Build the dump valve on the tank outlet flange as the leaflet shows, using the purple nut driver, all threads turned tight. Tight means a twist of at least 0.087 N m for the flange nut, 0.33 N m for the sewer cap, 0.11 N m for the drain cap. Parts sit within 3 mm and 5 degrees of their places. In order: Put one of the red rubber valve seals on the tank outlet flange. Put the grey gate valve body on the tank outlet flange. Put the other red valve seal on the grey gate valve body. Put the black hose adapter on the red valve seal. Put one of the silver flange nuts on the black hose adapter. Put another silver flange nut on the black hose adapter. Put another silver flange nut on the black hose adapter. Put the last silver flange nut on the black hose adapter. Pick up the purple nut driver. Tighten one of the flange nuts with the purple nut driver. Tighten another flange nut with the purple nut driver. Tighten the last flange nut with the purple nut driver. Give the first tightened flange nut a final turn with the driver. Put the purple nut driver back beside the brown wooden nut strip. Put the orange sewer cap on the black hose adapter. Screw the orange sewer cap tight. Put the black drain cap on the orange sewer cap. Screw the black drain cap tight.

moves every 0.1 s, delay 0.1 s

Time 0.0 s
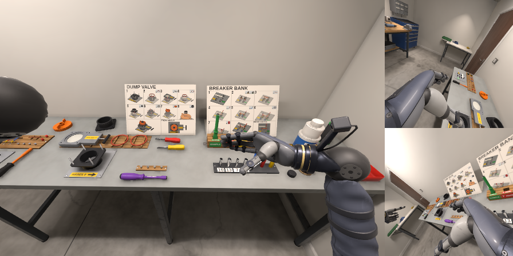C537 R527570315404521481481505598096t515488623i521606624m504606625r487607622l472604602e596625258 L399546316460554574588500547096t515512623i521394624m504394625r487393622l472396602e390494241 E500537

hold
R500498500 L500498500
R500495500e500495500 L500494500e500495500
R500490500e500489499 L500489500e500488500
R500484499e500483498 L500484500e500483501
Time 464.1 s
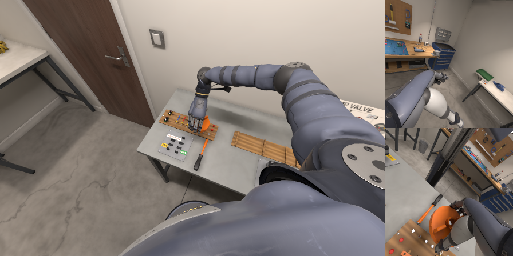C557 R511649353498600503473502404093t515492624i521601626m504601626r487596622l473595607e571571335 L374538276435554554564500577096t515512623i521394624m504394625r487393622l472396602e394487202 E478557

R497499496499496499500
hold
R501500500
hold
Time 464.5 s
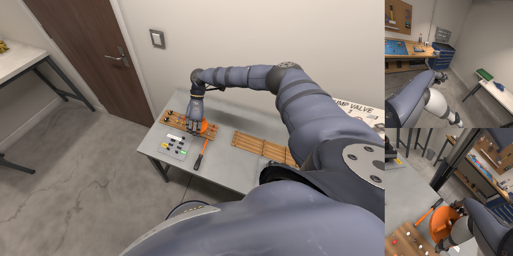C557 R508649350500600500485500401093t515492624i521601626m504601626r487596622l473595607e568571336 L374539276435554554564500577096t515512623i521394624m504394625r487393622l472396602e395487202 E478557

hold
Rt498529503r501495501
hold
B498500500
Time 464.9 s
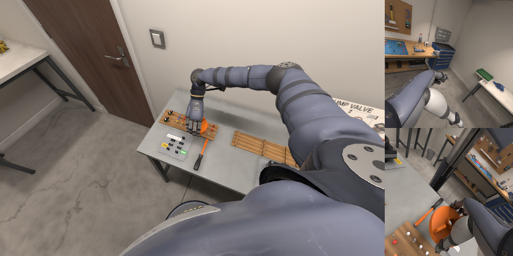C557 R508649350500600500484500401093t514492624i521601626m504601626r487596622l473595607e568571336 L374539276435554554564500577096t515512623i521394624m504394625r487393622l472396602e395487202 E478557

B488500500
B473500500
B460500501
B456500501
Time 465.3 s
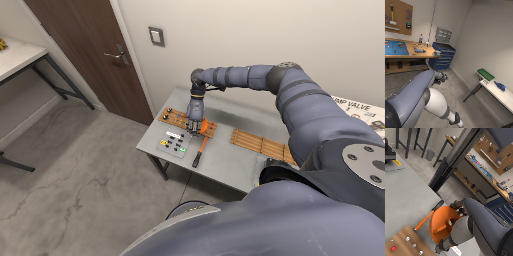C558 R509650349501600499484499401093t514492624i521601626m504601626r487596622l473595607e568571335 L374539276435555553564500577096t515512623i521394624m504394625r487393622l472396602e395487202 E478557

Rt500528503i498483503 B461500501
B475500500
B491500498
B500500490
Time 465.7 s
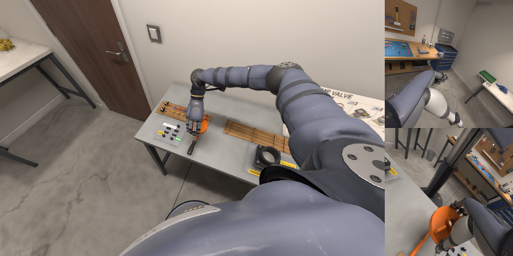C557 R507648351500600501484501401093t514492624i520601626m504601626r487596622l473595607e566571340 L374538276435553554564499577096t515512623i521394624m504394625r487393622l472396602e393487206 E478557

B502500478
L500501504 B501500465
R504497495 B500500454
R506496494501501501500 L507496492 B499500445
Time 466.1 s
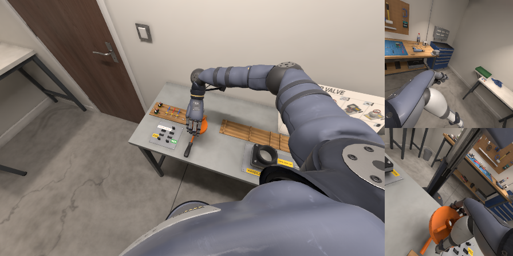C558 R509650349501600499484499401093t514492624i520601626m504600626r487596622l473595607e567571335 L374539276435555553564500577096t515512623i521394624m504394625r487393622l472396602e396487199 E478557

B499500437
R500501502 B500500430
L497502506 B501500425
Rt501529503 B501500422
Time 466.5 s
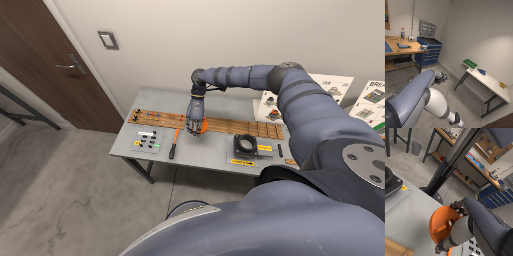C557 R508649350500600500484500401093t514492624i520601626m504600626r487596622l473595607e568571337 L374538276435554554564500577096t515512623i521394624m504394625r487393622l472396602e394487204 E478557

B500500421
B499500422
B499500425
B500500431
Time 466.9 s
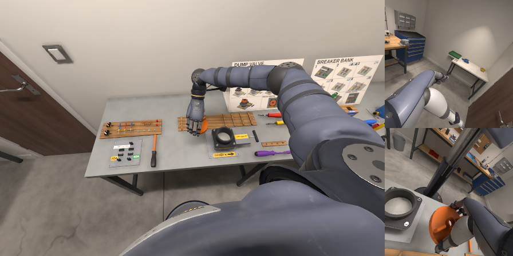C557 R508649350500600500483500401093t515492624i520601626m504600626r487596622l473595607e565571337 L374539277435554554564500577096t515512623i521394624m504394625r487393622l472396602e395487200 E478557

B500500438
B500500447
B500500456
L500499498 B501500467
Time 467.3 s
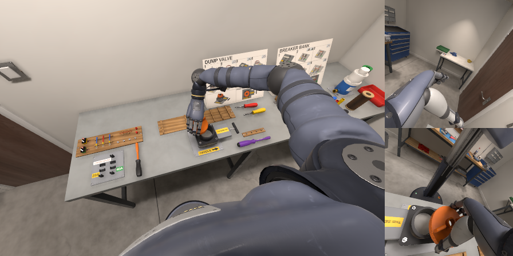C558 R509649350500600500483500401093t515492624i520601626m504600626r487596622l473595607e567571336 L374539276435554554564500577096t515512623i521394624m504394625r487393622l472396602e395487201 E478557

R500499499 B500500480
L500500498 B500500492
R497499499 L498501497
hold
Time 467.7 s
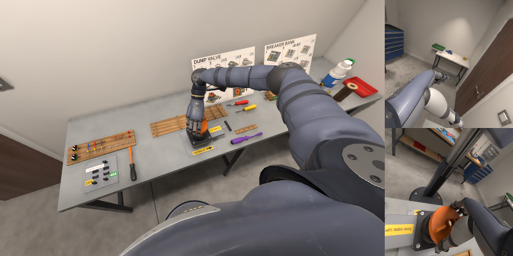C557 R508649350500600500484500401093t515492624i520601626m504600626r487596622l473595607e568571336 L374538276435554554564500577096t515512623i521394624m504394625r487393622l472396602e394487203 E478557

hold
hold
hold
hold
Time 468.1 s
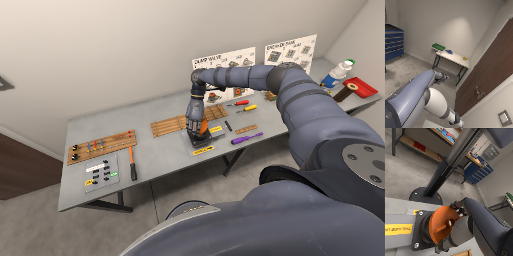C557 R508649350500600500484500401093t515492624i520601626m504600626r487596622l473595607e569571336 L374539276435554554564500577096t515512623i521394624m504394625r487393622l472396602e395487202 E478557

hold
hold
hold
Rt499528503i500483502r500496501
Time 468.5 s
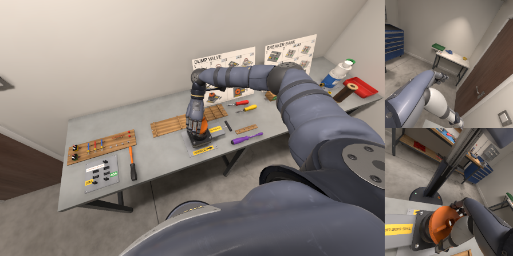C557 R508649350500600500484500401093t515492624i520601626m504600626r487596622l473595607e568571336 L374539276435554554564500577096t515512623i521394624m504394625r487393622l472396602e395487202 E478557

R501500500
R503505500
R506510500500501500500
R507513499
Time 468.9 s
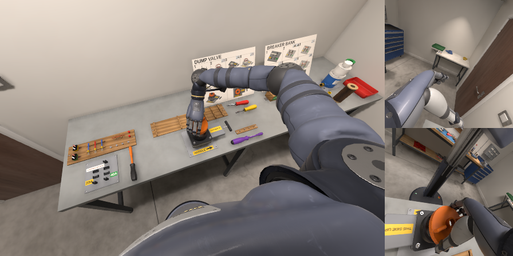C557 R508650350500600500484500401093t515492624i521600626m504600626r487595623l473595607e568571336 L374539276435554554564500577096t515512623i521394624m504394625r487393622l472396602e394487202 E478557

R507512499500501500500
R504507500
hold
hold
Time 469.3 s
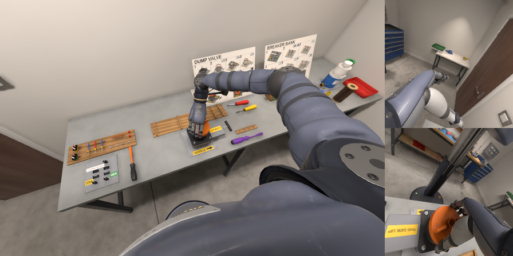C557 R511655350500600500482500402093t515492624i521600625m504600626r487595623l473595607e569574335 L374539276435554554564500577096t515512623i521394624m504394625r487393622l472396602e394487202 E478557

R500500499
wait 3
R500504499
R500508499
R500508499
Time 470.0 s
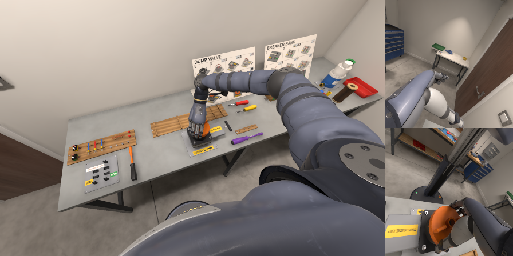C557 R511656349500600500482500402093t515492624i521600625m504600626r487595623l473595607e569574335 L374539276435554554564500577096t515512623i521394624m504394625r487393622l472396602e394487202 E478557

R499506499
R500506499
R500506500
R500506500500501501500
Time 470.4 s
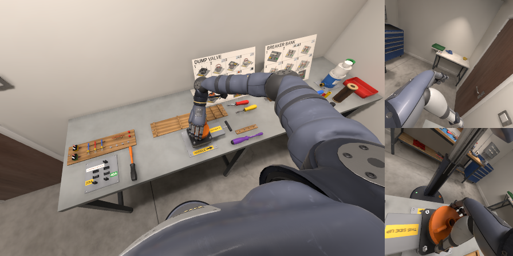C557 R511659349500600500482500402093t515492624i521600625m504600626r487595623l473595607e568576334 L374539276435554554564500577096t515512623i521394624m504394625r487393622l472396602e395487202 E478557

R500506500
R500504500500500500500
hold
hold
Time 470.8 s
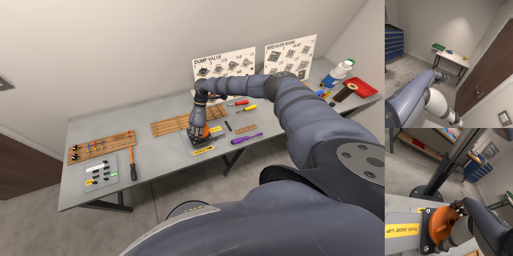C557 R511661349499600500481500402093t515492624i521600626m504600626r487595623l473595607e568577334 L374539276435554554564500577096t515512623i521394624m504394625r487393622l472396602e394487203 E478557

Ri498485503r501497500
R500501500500504500500
R500501499500523500500e519498496
R499501499500543500500
R499501499500554500500
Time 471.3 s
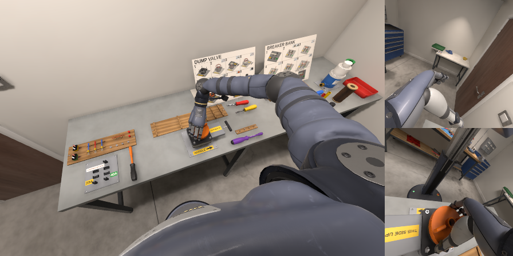C557 R511661349500600500468500405093t515492624i521600626m505600626r487595622l473595607e571577333 L374539276435554554564500577096t515512623i521394624m504394625r487393622l472396602e395487202 E478557

R499501499500557500500e546493483
R499501500500555500500
R499502501500552500500e531485488
R499502501500542500500
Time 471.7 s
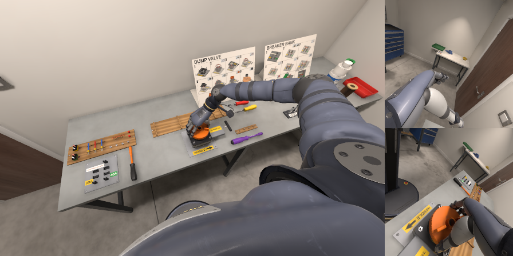C557 R510661349500600500410500456093t514492624i521601626m504600626r487596622l473595607e588574327 L374538276435554554564500577096t515512623i521394624m504394625r487393622l472396602e394487203 E478557

R499501501501530500500
R500502501501523500500e503486502
R500502501500521500500
R500501501500520500500e503496499
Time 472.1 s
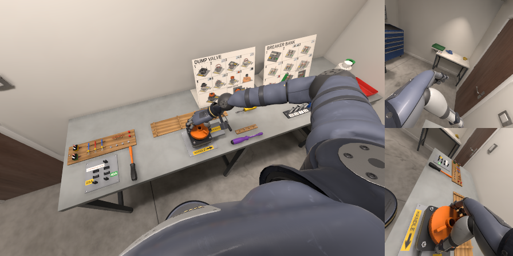C557 R510661349500600501400500500093t514492624i521600626m504600626r487596622l473595607e595568326 L374539276435554554564500577096t515512623i521394624m504394625r487393622l472396602e394487203 E478557

R500501501500519500500
R500501501500515500500
R500501501500511500500
R500501501500509500500
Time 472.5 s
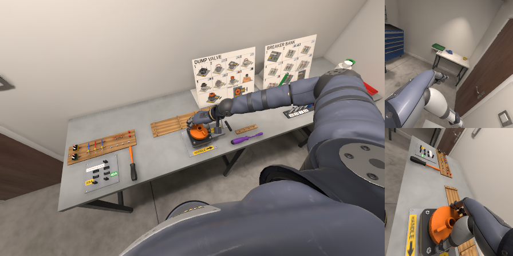C557 R510661349500600500404500529093t514492624i521600626m504600626r487596622l473595607e597569324 L374539276435554554564500577096t515512623i521394624m504394625r487393622l472396602e394487203 E478557

R500501501500508500500
R500501501500508500500
R500501501500509499500t501527504i499483503
R500501501500509499500
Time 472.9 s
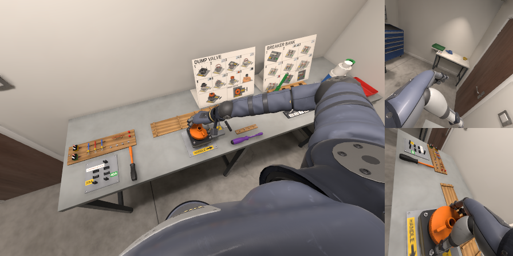C557 R510661349500600500409500541093t514492624i521600626m504600626r487596622l473595607e599572321 L374539276435554554564500577096t515512623i521394624m504394625r487393622l472396602e394487203 E478557

R500501501500509500500
R501502501500509500500
R501502501500508500500
R501502501500508500500
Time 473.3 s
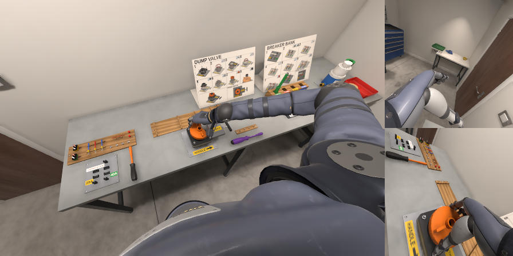C557 R510661349500600500414500551094t514491624i521600626m504600626r487595622l473595607e600576319 L374539276435554554564500577096t515512623i521394624m504394625r487393622l472396602e394487203 E478557

R501502501500509500500
R501502501500513500500
R500502501500528499500
R500502502501542499500e489528494
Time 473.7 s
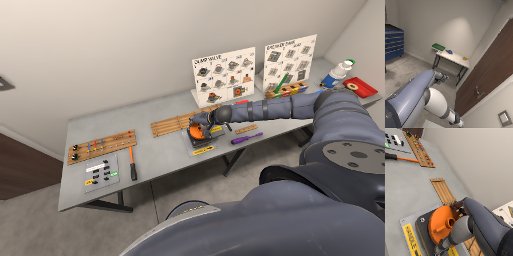C557 R510661349500600500423500564094t515491624i521600626m505600626r487595622l473595607e600579318 L374539276435554554564500577096t515512623i521394624m504394625r487393622l472396602e395487203 E478557

R501502502501539500500
R501502501501528500500
R501502501500521500500
R501502501500519500500
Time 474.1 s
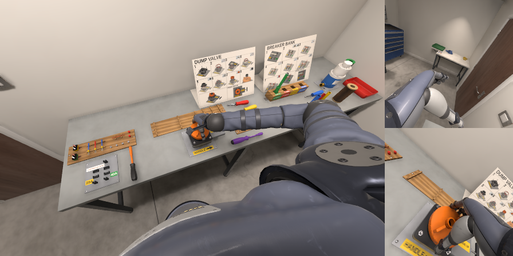C557 R510661350500600500465500594094t515490624i521600626m505600626r488595622l473595607e596588316 L374539276435554554564500577096t515512623i521394624m504394625r487393622l472396602e395487203 E478557

R501502501500518499500
R501502501500521499500
R501502502500534499500e474519502
R502502502500548499500i498485502m500491500
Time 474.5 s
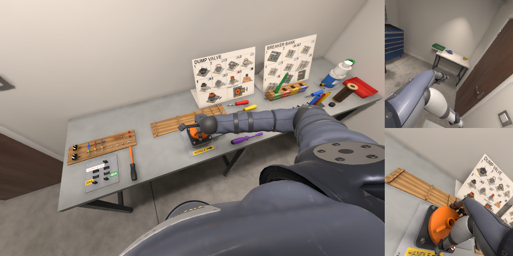C557 R509661350500600500488500599094t515490624i521600626m505599626r488595622l473595607e590594316 L374539276435554554564500577096t515512623i521394624m504394625r487393622l472396602e394487203 E478557

R502502502500555499500
R502502501500555499500e453527497
R502502500500550499500
R501502500499543499500e466499512
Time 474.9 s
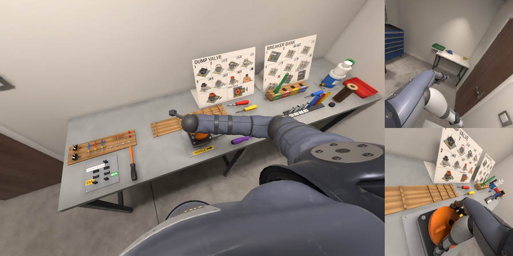C557 R510661351499600500562500578094t515490624i521599626m504599626r487595622l473595607e574606315 L374539276435554554564500577096t515512623i521394624m504394625r487393622l472396602e395487203 E478557

R501502500499541499500e472473531
R502502500499546499500e473464535
R502502500499548499500e476473524
R502501500499531499500
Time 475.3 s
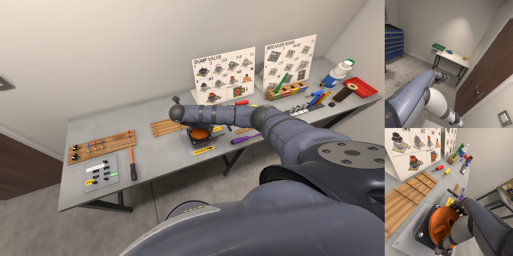C557 R510661351499600500597501524094t515490624i521599626m504600626r487595622l473595607e561599324 L374539276435554554564500577096t515512623i521394624m504394625r487393622l472396602e394487203 E478557

hold
hold
hold
R501500500500500500500
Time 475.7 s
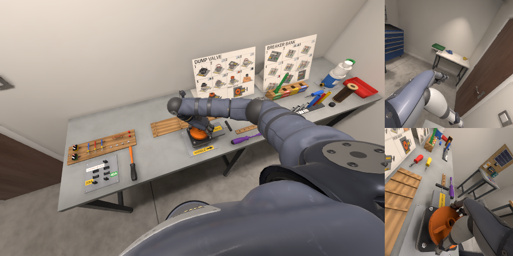C557 R511661351500600500600500497094t514490624i520599626m504600626r487595622l473595607e558596327 L374539276435554554564500577096t515512623i521394624m504394625r487393622l472396602e395487202 E478557

hold
hold
Rt502528504
R501500500500500500500
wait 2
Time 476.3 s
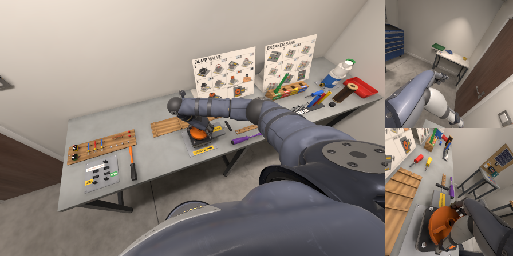C557 R511661351499600501600501497094t514491624i520599626m504599626r487595622l473595607e558596327 L374539276435554554564500577096t515512623i521394624m504394625r487393622l472396602e395487202 E478557

hold
Rt502526504i499487502m500492500
Rt501511502i500494501m500496500r500499500l500501500
Rt500499500i500501500m500501500r500501500
Rt500499500i500502500m500502500r500502500l500501499
Rt500498499m500503500r500504500l500502499
Rt500498499i500503499m500504500r500504500l500503499
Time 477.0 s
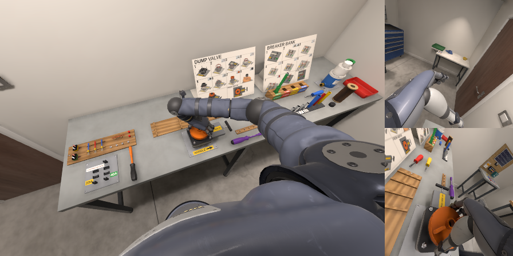C557 R511661351500600501600500497096t514487623i521601626m504601626r487596622l473595607e558596327 L374539276435554554564500577096t515512623i521394624m504394625r487393622l472396602e395487202 E478557

Rt500492496i500510496m500510497r500514497l500511494
Ri500511494r500513496l501509495
Rt500497498i500511495m500506497r500510497
Ri501507497l499504498
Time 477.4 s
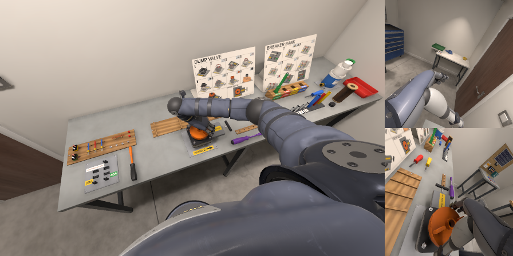C557 R511661351499600501600501497096t514481620i521608623m504610623r487609620l473604602e558596327 L374538276435554554564500577096t515512623i521394624m504394625r487393622l472396602e394487202 E478557

Rt501501500l499503498
Rm500501500l499503498
Ri500501499l499503498
Rl499503498
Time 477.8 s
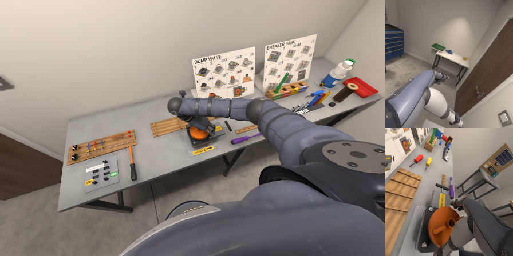C557 R511661351499600501600501497096t515482619i521614621m504612622r487613619l472608600e558596327 L374539276435554554564500577096t515512623i521394624m504394625r487393622l472396602e395487202 E478557

hold
hold
hold
Re499497502
R499500500499500499500l500499500e497491506
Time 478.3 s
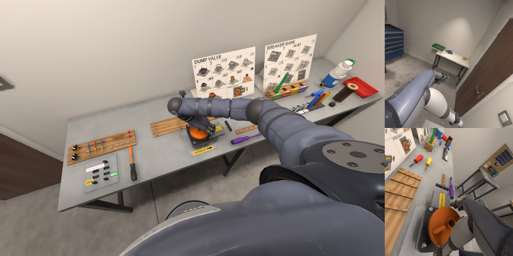C557 R511661351499600501600501497096t515482619i521610622m504613622r487613619l472611598e558596327 L374538276435554554564500577096t515512623i521394624m504394625r487393622l472396602e394487202 E478557

Re497488508
R500500500500490500500
R500500500500468500500l500501500e511485507
R500501499500451500500
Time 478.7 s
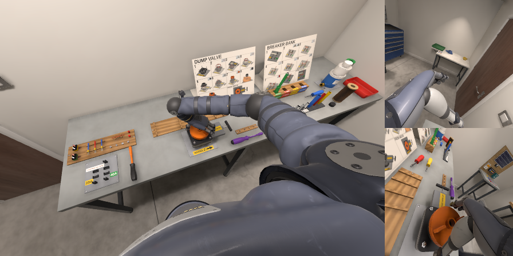C557 R511661351500600500600500503096t515482619i521610622m504613622r487613619l472609598e558592329 L374538276435554554564500577096t515512623i521394624m504394625r487393622l472396602e395487202 E478557

R500500499500444500500
R499500499500444500500e528479505
R499499499500444500500
R499500499500444500500
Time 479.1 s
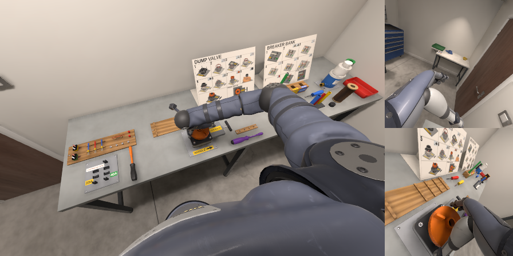C557 R510661351500600500569500572096t515482619i521610622m504613622r487613619l472610598e567584332 L374538276435554554564500577096t515512623i521394624m504394625r487393622l472396602e394487202 E478557

R499500499500444500500
R500500499500444500500
R500499499500444501500e537474492
R500500498500444501500
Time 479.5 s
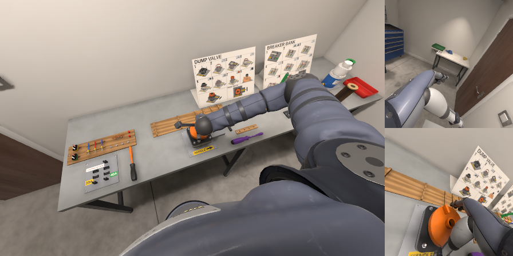C557 R510661350501600500493500600096t515482619i521610622m504613622r487613619l472610598e582575330 L374538276435554554564500577096t515512623i521394624m504394625r487393622l472396602e395487202 E478557

R500500499500444501500e522470496
R500500499499444501500
R500500499499444501500i501504497
R500500500500452501500i501505497
